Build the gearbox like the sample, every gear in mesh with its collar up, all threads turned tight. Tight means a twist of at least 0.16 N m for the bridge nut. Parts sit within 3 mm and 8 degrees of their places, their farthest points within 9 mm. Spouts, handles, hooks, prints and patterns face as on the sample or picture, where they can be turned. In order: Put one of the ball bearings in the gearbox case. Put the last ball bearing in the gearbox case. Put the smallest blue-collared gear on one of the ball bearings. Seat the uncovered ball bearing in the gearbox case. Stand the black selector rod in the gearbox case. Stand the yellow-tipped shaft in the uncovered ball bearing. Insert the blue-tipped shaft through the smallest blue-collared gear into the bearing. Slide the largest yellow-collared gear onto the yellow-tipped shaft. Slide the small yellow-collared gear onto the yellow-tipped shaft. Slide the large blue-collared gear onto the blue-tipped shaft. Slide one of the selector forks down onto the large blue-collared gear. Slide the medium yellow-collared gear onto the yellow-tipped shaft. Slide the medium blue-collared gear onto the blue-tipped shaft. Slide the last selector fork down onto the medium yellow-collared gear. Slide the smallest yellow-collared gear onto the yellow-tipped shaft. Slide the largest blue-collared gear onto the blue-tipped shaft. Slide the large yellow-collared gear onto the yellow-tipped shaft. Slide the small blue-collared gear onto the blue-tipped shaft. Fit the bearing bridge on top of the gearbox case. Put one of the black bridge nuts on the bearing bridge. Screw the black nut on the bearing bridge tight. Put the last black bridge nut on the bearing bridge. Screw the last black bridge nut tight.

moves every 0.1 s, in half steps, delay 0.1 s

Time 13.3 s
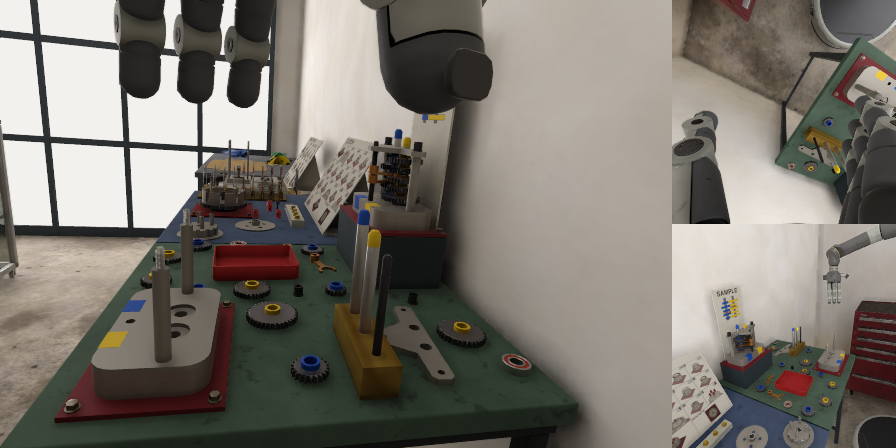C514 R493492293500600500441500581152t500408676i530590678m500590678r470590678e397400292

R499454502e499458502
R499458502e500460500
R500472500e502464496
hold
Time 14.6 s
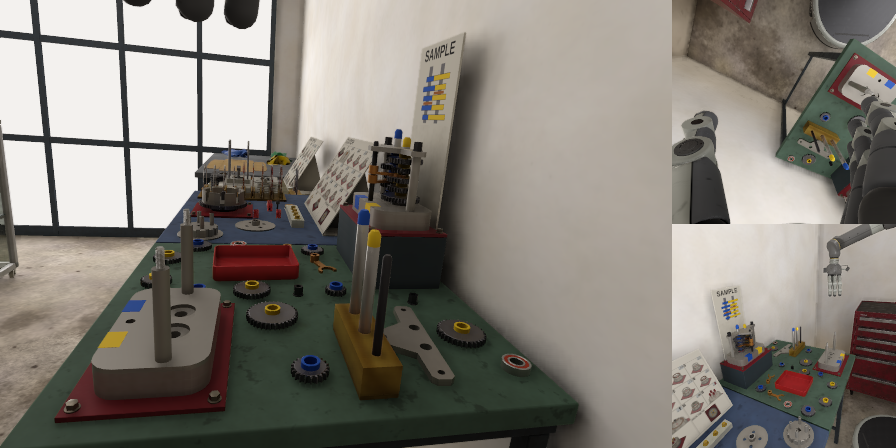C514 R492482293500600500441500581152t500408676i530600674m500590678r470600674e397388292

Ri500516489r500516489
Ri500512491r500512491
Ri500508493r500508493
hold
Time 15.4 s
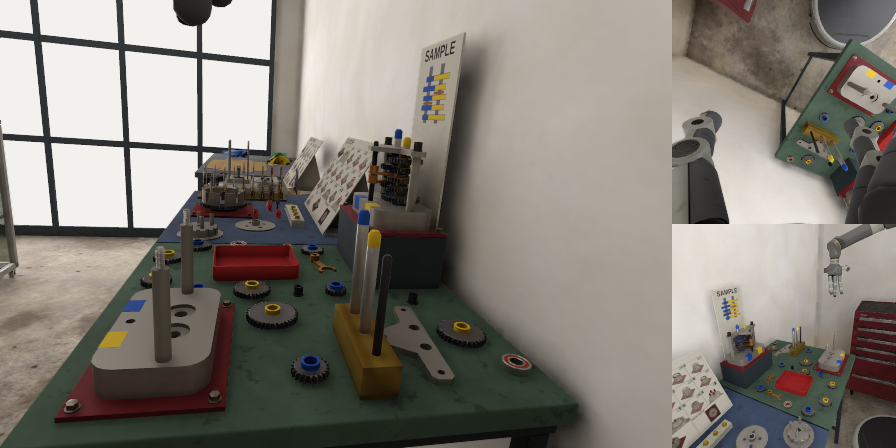C514 R491483294500600500441500581143t500415677i530625656m500582679r470625656e396387292

R437522537500496500500t500508499m500491499
R423528546500496500500t500507500m500496500
R414532552500494500500
R412534553500492500500t500504502i500498502m500486502r500498502
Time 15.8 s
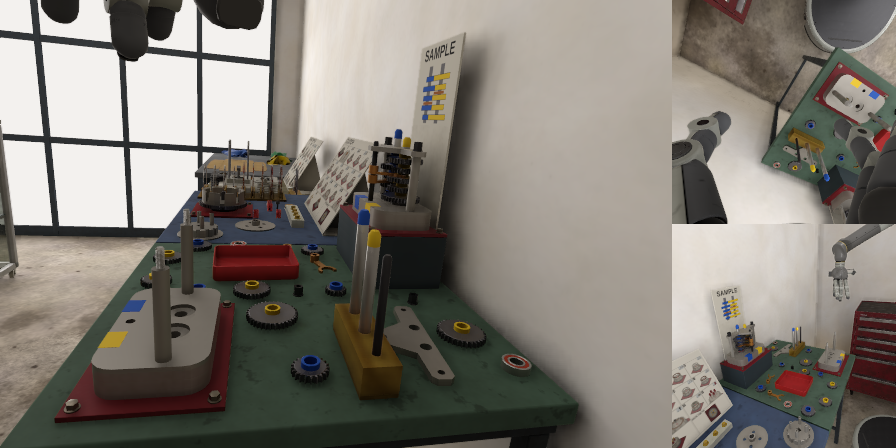C514 R476488303500600500438501579125t500424676i530625657m500573678r470625657e387381296

R412534553502494501500t500499500i500499500m500497500r500499500e451468530
R414534553501494503500t500502499e456468545
R414534552501494503500t500507500i500499500m500492500r500499500e462466573
R424530549502494501500t500518501i500499501m500474500r500499501e464472574
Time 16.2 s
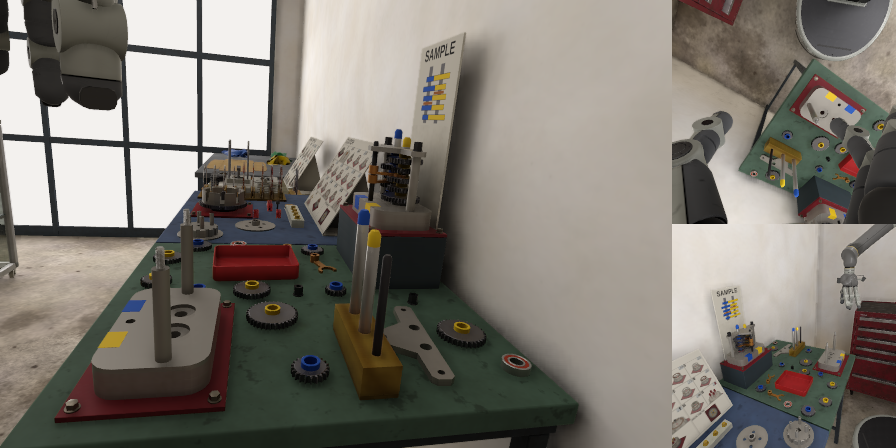C514 R457496314500600499434501575119t500426676i530620661m500568679r470620661e376373305

R436522541502496501500t500503500i500505496m500497500r500505496e469480554
R455516525t500497499i500503497m500511499r500503497e481488536
R476510512502498501500i500505496r500505496e489494521
R489504506i500505496r500505496
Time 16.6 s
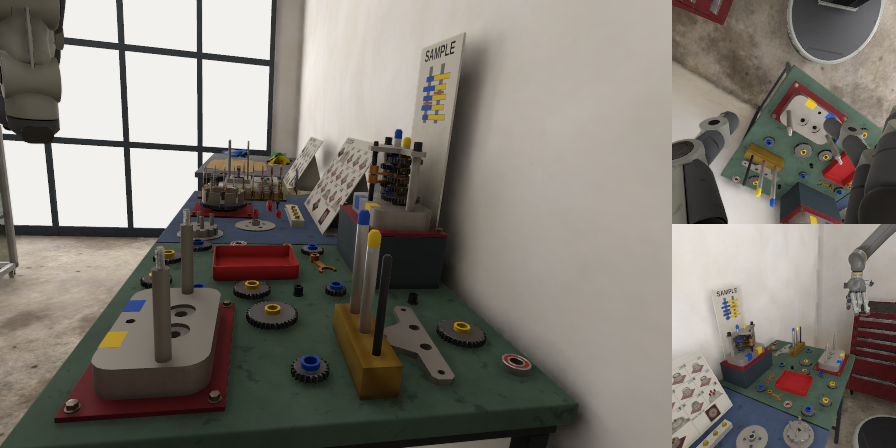C514 R444501322500600500433500574109t500431677i530620661m500563679r470620661e369368319

Ri500505496r500505496
Rt500499500
Ri500501499r500501499
B500500501
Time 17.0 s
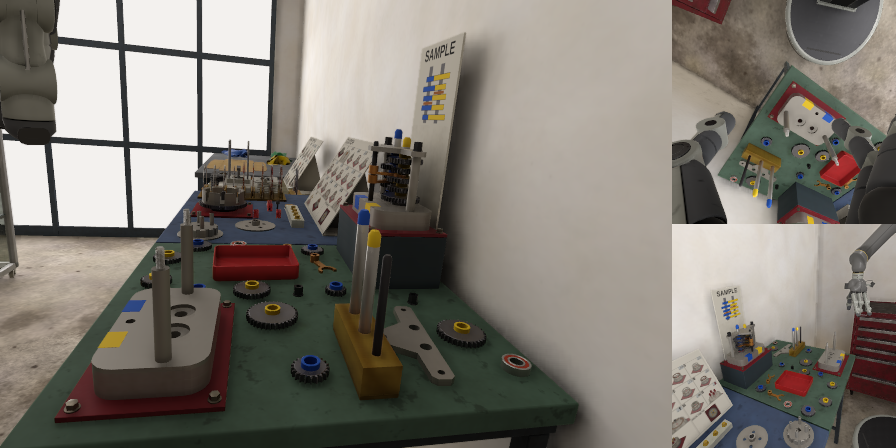C514 R443501323500600500432500573117t500429676i530624658m500569678r470624658e368367320

Ri500502498r500502498 B499500507
R500500500 B497500519
B495500532
R499500502 B493500543
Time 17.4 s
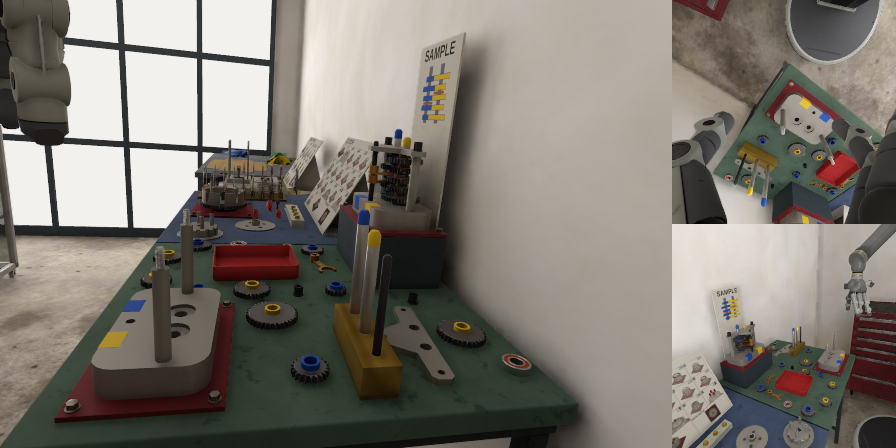C514 R443501326500600500429500571118t500428676i530623659m500570678r470623659e368367320

B492500553
B491499561
B490499567
B489499571
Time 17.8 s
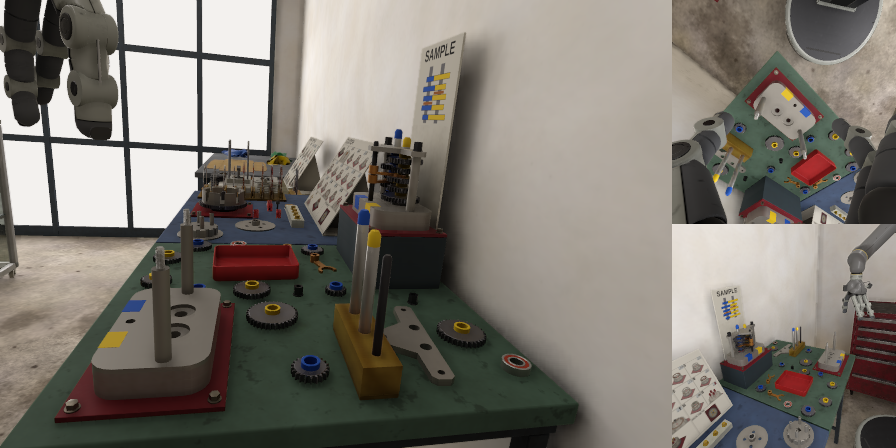C514 R438501342500600500418500557119t500428676i530623659m500570678r470623659e366367323

B489499573
B489499574
B489499572
B489499568
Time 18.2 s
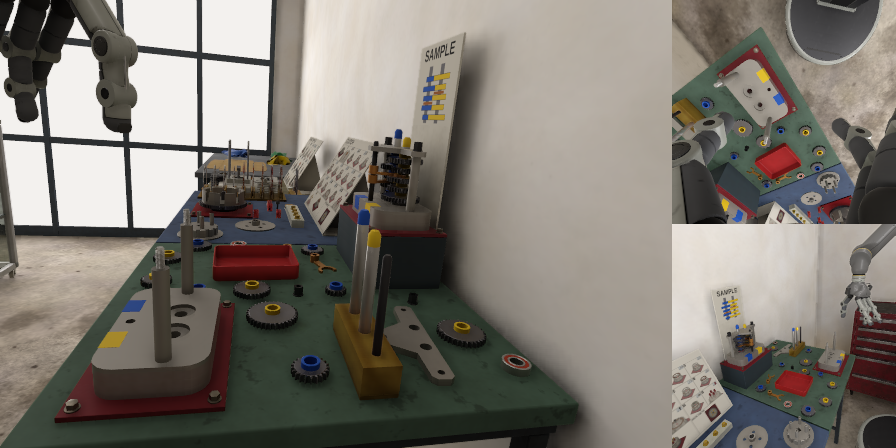C514 R428501361500600500407500537119t500428676i530623659m500570678r470623659e363367326

R500500500 B490499562
B492499554
B494500545
B495500534
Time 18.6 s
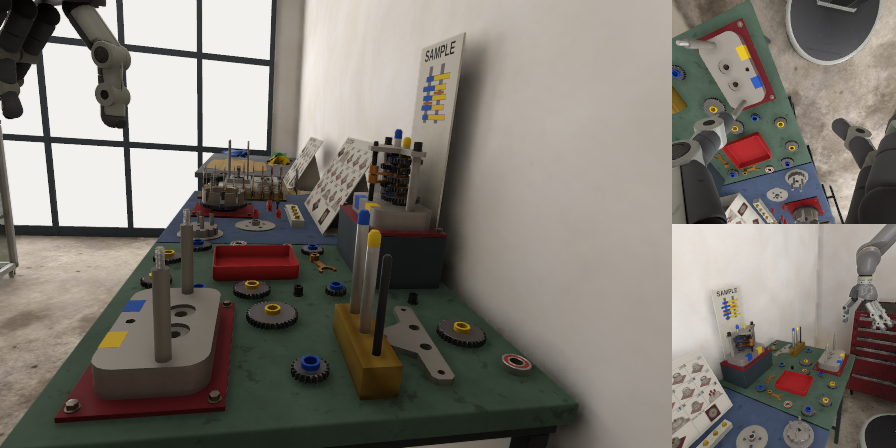C514 R417501374500600500402500520119t500428676i530623659m500570678r470623659e359367327

B496500523
R501500497 B499500510
B506500504
B517500505
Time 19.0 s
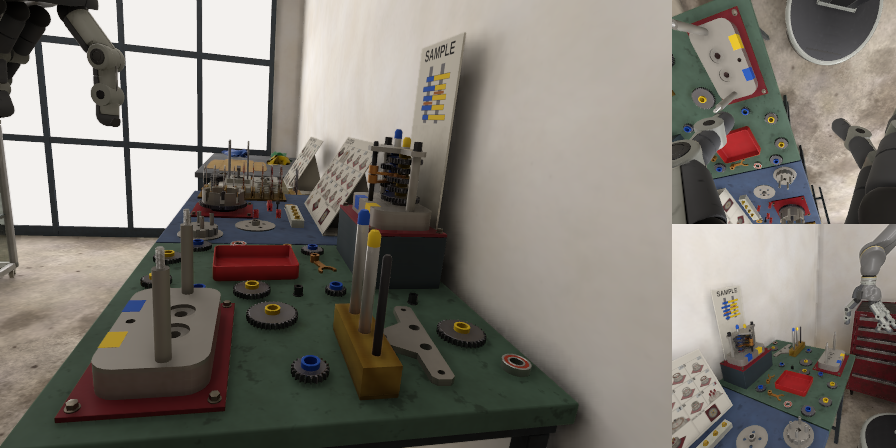C514 R414501377500600500401500514119t500428676i530623659m500570678r470623659e357367328

B530500511
B542500516
B552501520
R501500502 B557501522
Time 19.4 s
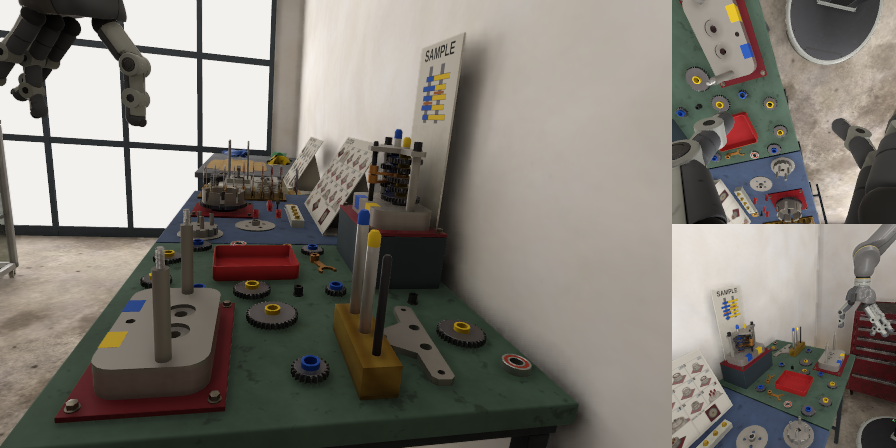C514 R415501395500600501401500511119t500428676i530623659m500570678r470623659e360367341

R499500503 B559501521
B557501520
B552501518
R501500497 B544501515
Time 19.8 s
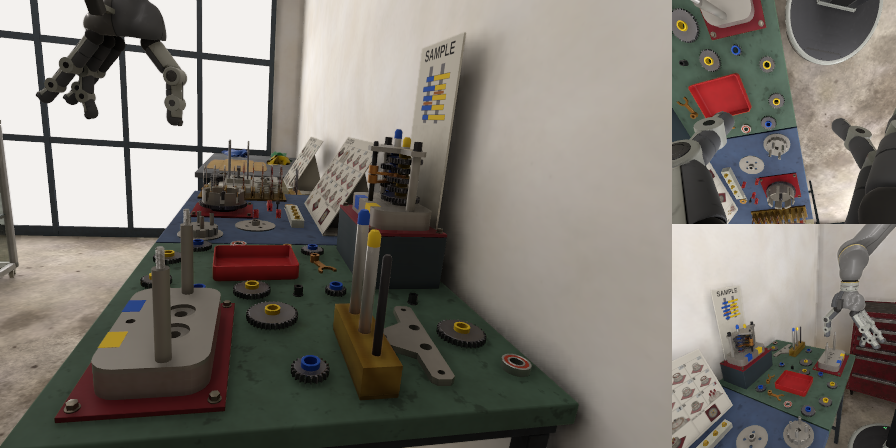C514 R416501426500600500400500504119t500428676i530623659m500570678r470623659e364367368

R500498496500500500500 B533500511
B520500506
B507500502
B501500494
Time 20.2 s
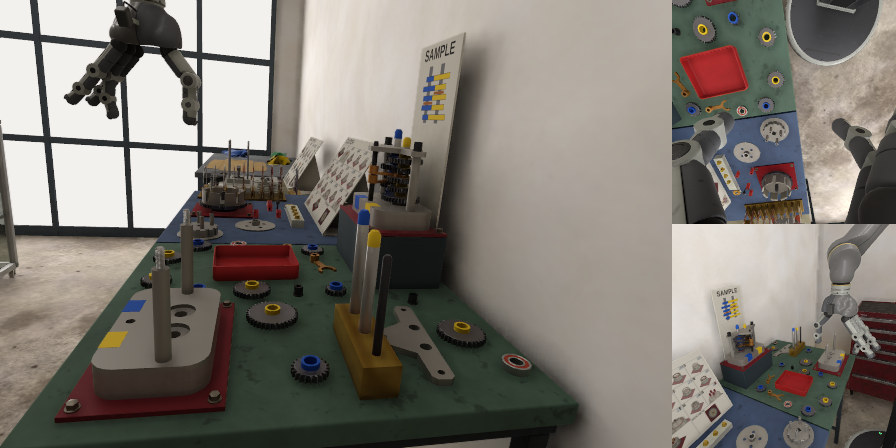C514 R415501440500600500400500501119t500428676i530623659m500570678r470623659e366367384

B501500484
B503500474
R502502504 B504500466
R502500499 B506500458
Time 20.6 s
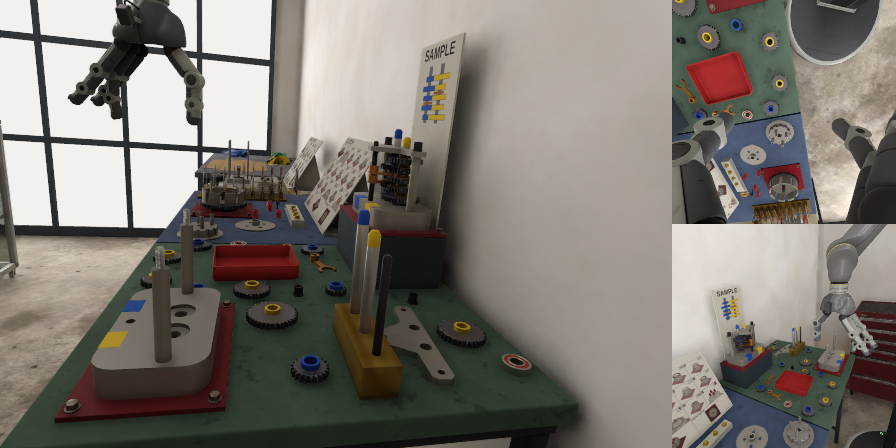C514 R420501437500600500400500507119t500428676i530623659m500570678r470623659e367367383

B507500451
B507500444
R500500500 B508500438
R501500497 B509499433
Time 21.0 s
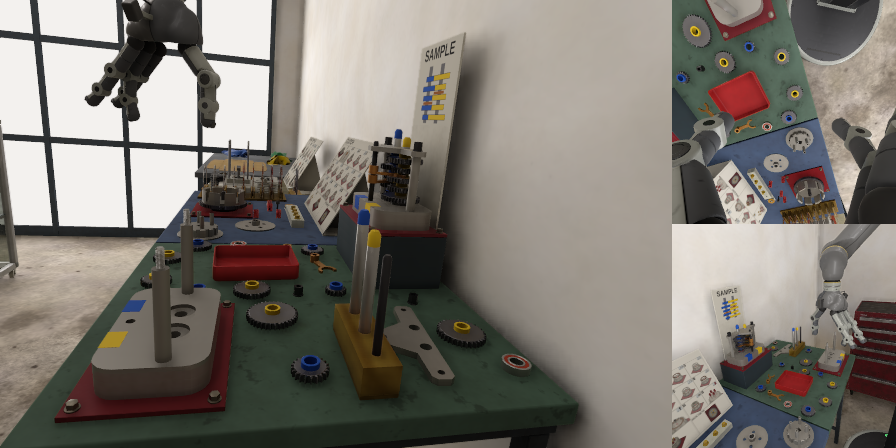C514 R431501426500600500403500523119t500428676i530623659m500570678r470623659e370367382

B509499428
B510499425
B510499423
B510499421
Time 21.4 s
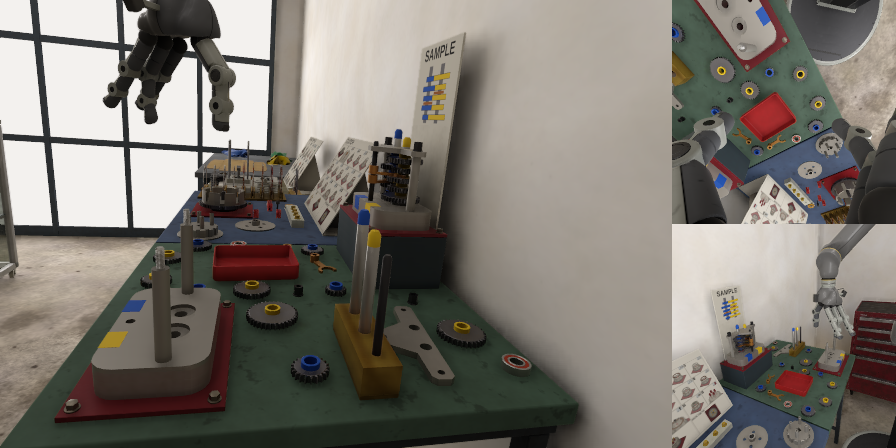C514 R443501408500600500410500544119t500428676i530623659m500570678r470623659e373367379

B511499421
B511499421
B510499424
B509499426
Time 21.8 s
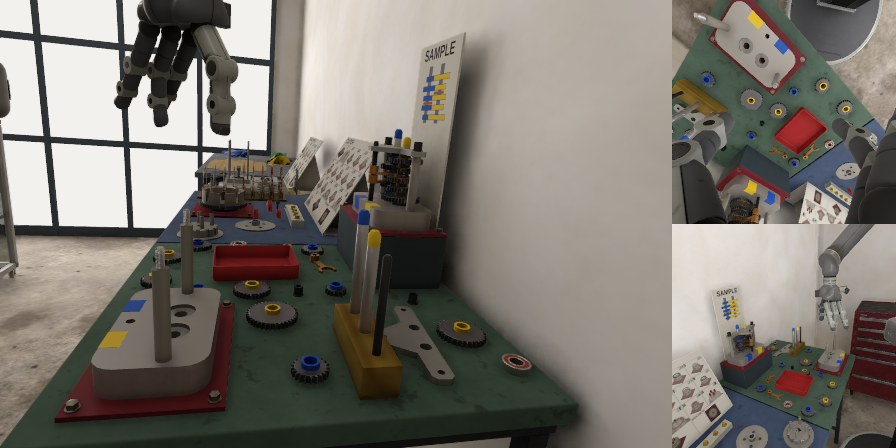C514 R451501387500600500424500565119t500428676i530623659m500570678r470623659e377367375

B509499430
B509499434
B508499441
B507499448
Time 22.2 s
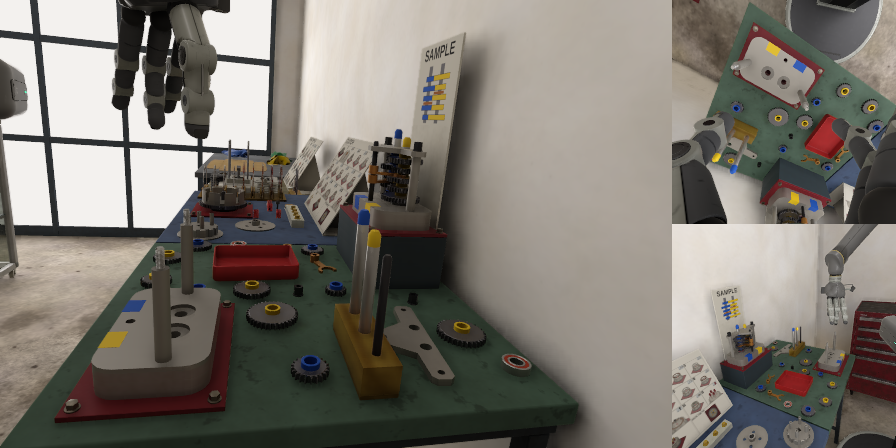C514 R454501366500600500439500579119t500428676i530623659m500570678r470623659e379367371

B506499455
B505500462
B504500470
R500500502 B502500479
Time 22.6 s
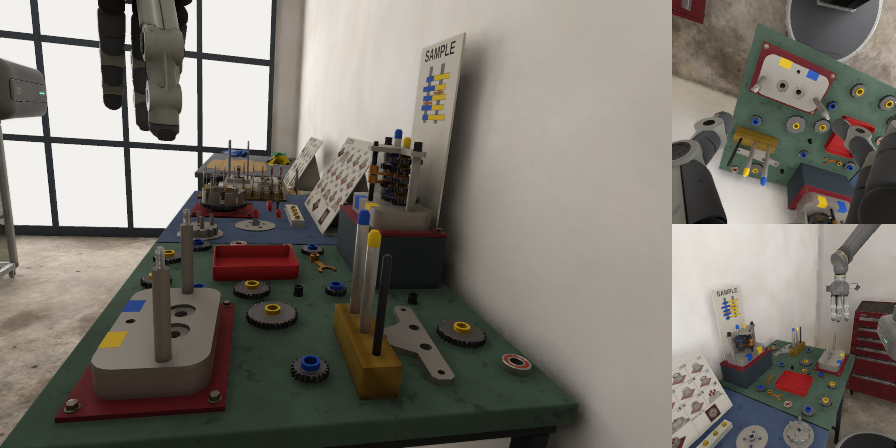C514 R454501354500600500450500587119t500428676i530623659m500570678r470623659e380367369

B501500488
R500500502
hold
hold
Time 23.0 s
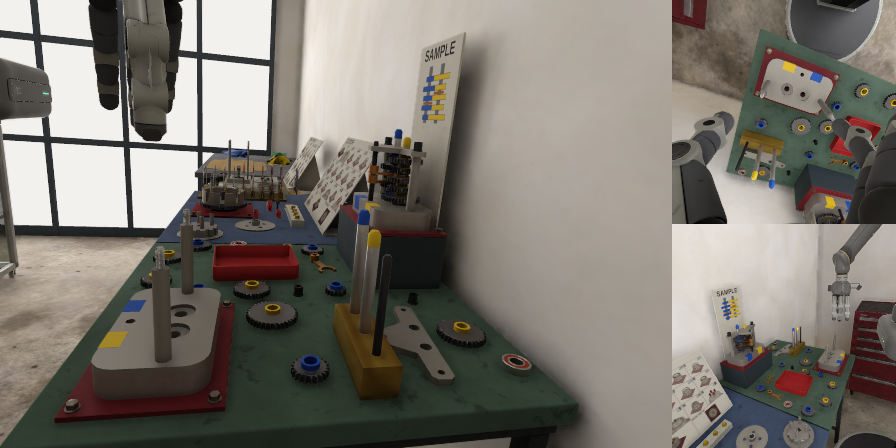C514 R453501351500600500453500588119t500428676i530623659m500570678r470623659e380367368

hold
R498506512500504500500t500507500i500502498m500493500r500502498
R500514530500508500500t500513500m500488500
R499526554500516500500t500512500m500488500
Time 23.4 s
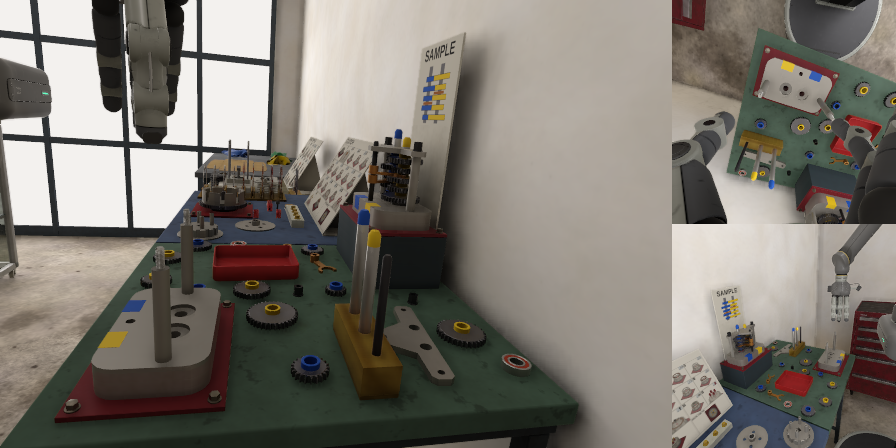C514 R453502353500600500455500589113t500430676i530623659m500567678r470623659e381367368

R500536577500524500500m500488500
R498544595502528500500t500505500m500488500
R499548603502530500500t500504500m500488498
R499546601502532500500t500506500m500488493
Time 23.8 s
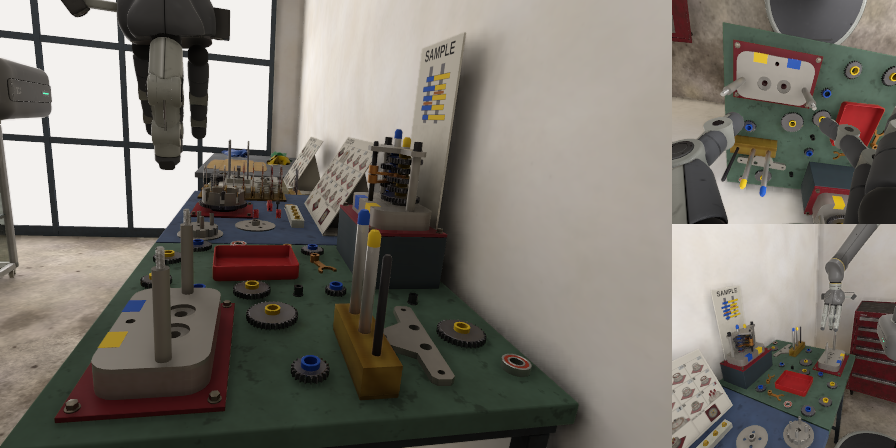C514 R453511371500600500472499596088t500440676i530622659m500552678r470622659e385368368

R498544596502530500500t500508500m500488487
R498542591502528498500t500509500m500488484
R499542589502526498500t500510497m500496493
R497540586502526500500t500511490m500497494
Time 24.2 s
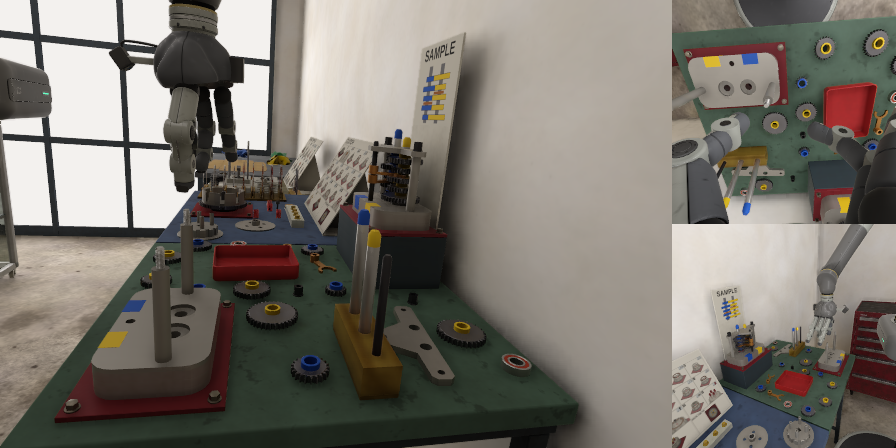C514 R453521393500600501495499600064t500447676i530622659m500535664r470622659e397371369

R499540585502526500500t500512486
R499540585502526498500t500512485m500500499e560524532
R497540586502526498500t500512496i500501499m500491496r500501499e557526540
R499538587502526498500t500499500i500503497m500499499r500503497e554526553
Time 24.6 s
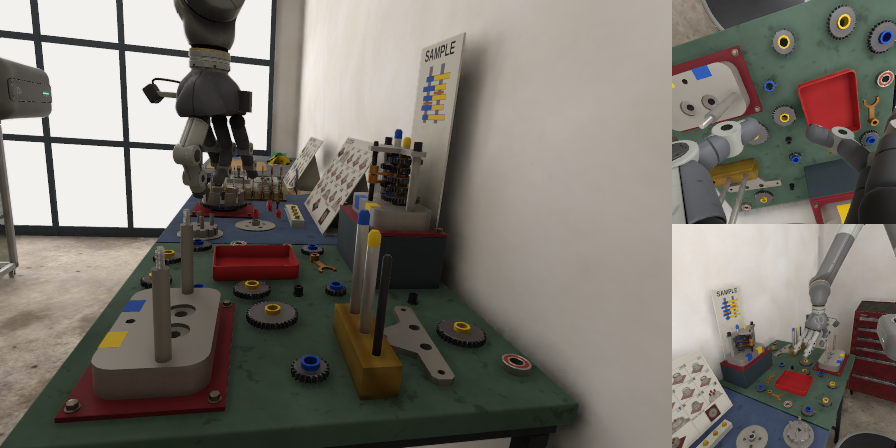C514 R452530412500600502515498599048t500463662i530622659m500534661r470622659e411376376

R499540587502526498500t500499498
R497542588500528500500t500498495i500503497
R498542593500528500500t500502498m500498500r500503497
R499544599502530498500t500505501i500499500m500488496r500499500
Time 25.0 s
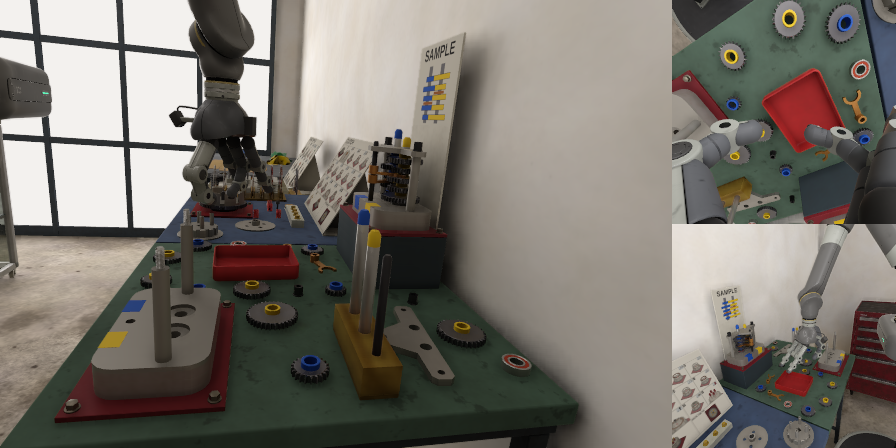C514 R452540431500600501536499593045t500464658i530621660m500532659r470622660e423382390

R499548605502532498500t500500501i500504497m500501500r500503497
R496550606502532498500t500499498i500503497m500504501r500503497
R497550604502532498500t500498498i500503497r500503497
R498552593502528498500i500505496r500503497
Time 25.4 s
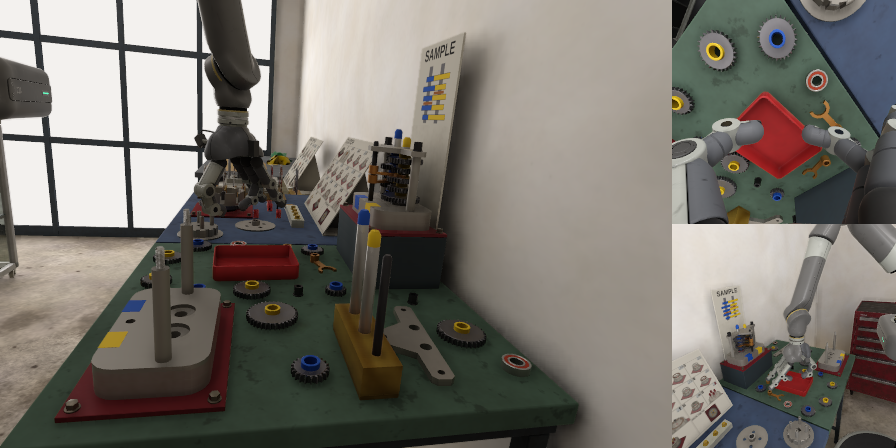C514 R451551455501600502557498582042t500465659i530620661m500531659r470619662e430392411

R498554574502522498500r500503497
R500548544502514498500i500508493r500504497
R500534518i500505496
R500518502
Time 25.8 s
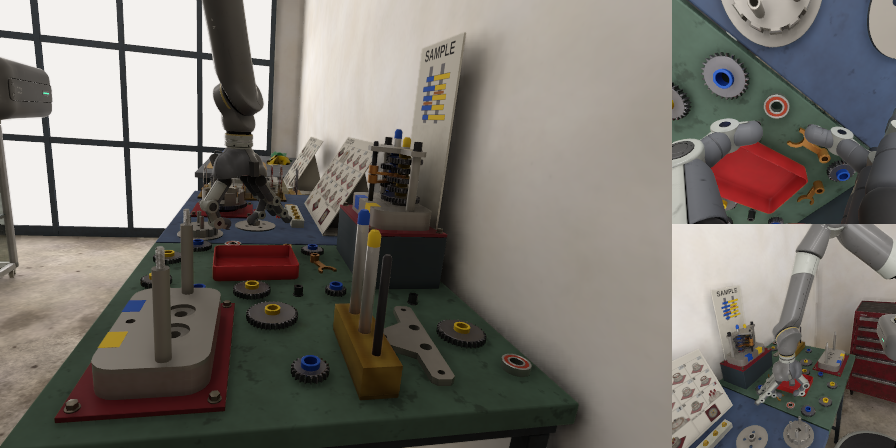C514 R451562469502600502569497573045t500465658i530623658m500533660r470618663e432402428

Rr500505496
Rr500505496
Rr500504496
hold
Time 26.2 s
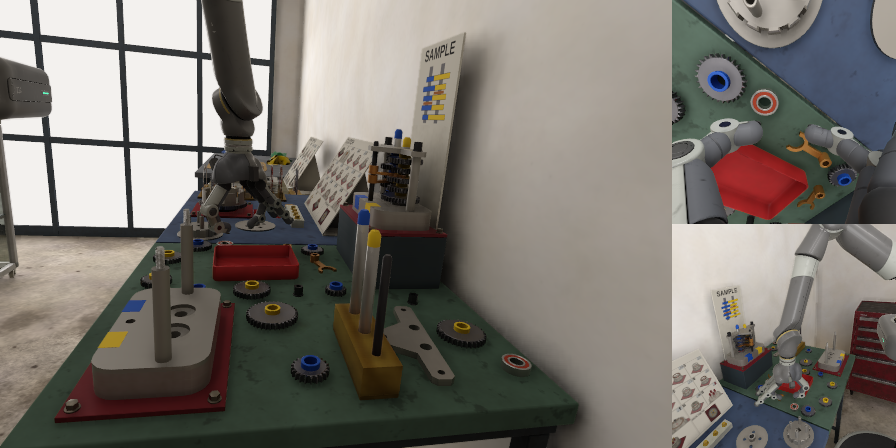C514 R451563469502600503568497573045t500465658i530625657m500533660r470623659e432404430

R496500499500496500500r500503498
R488504498500488500500r500505496
R478508497500476500500r500504497
R471512494500468500500r500501499
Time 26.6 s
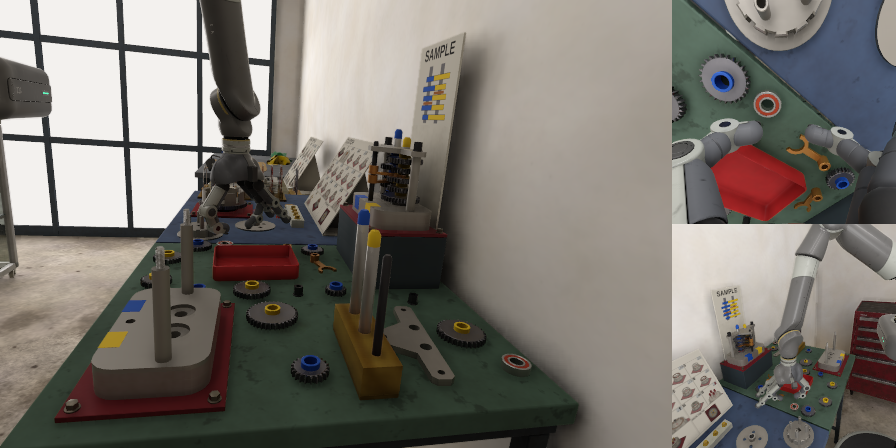C514 R449564468502600503563496577045t500465658i530625657m500533660r470625657e432404430

R473518492500472500500
R479522493500478500500
R488522498500486500500
R496522499
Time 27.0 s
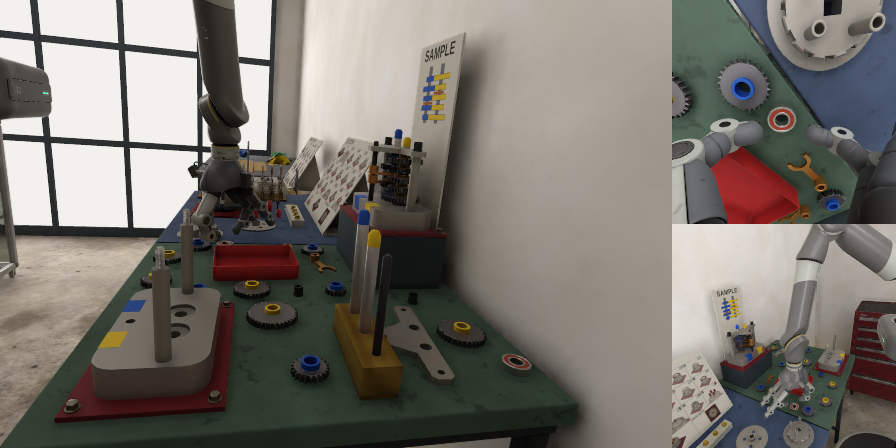C514 R444568467501600503547496588045t500465658i530625657m500533660r470625657e431406433

R500520500
R500514500t500501500m500497500
R500506500t500510500m500489500
R500502500t500511500m500488500
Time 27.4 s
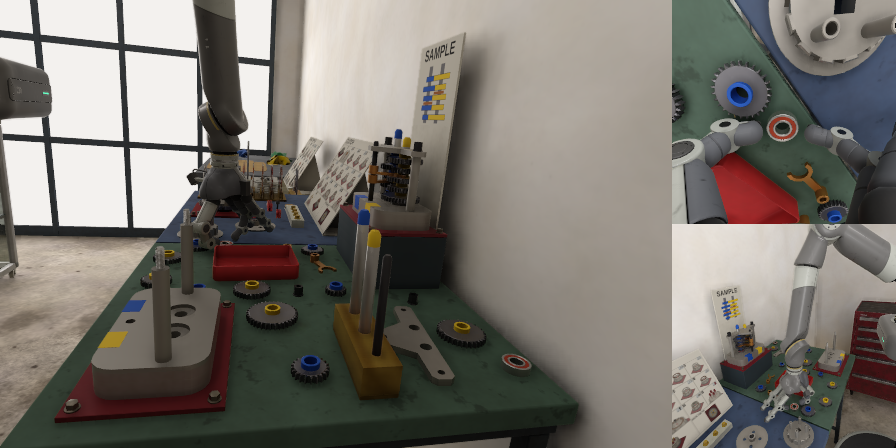C514 R444572467501600503546497589043t500465658i530625657m500532660r470625657e432409436

R500502500t500513500m500489500
Rt500501499i500498501m500499499r500498501
R500504500t500501499i500495504m500497498r500495504
Ri500493506m500496497r500493506
